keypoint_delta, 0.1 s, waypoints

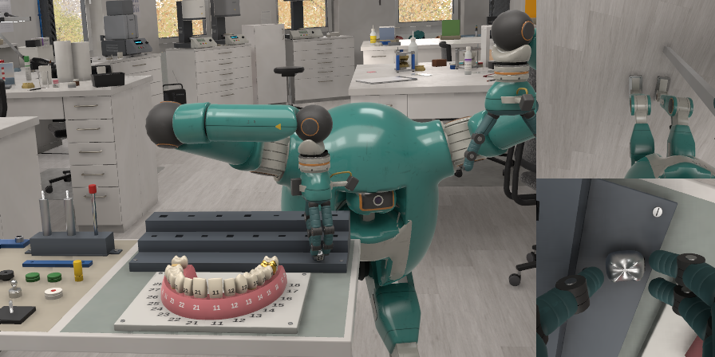R 74 460 1430, 0 100 0, 18 0 -98, 33, tips 0 -25 146, 12 25 146, -12 25 147. L 426 302 1383, 0 100 0, -100 0 -3, 126, tips 0 75 145, 12 -74 147, -12 -74 147. Base. Camera 510, -1 22 97, 100 4 0

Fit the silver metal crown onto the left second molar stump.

R500512499502501496499501504t500501500i500500501m500500500 L500500499500500500500500500 B500500500
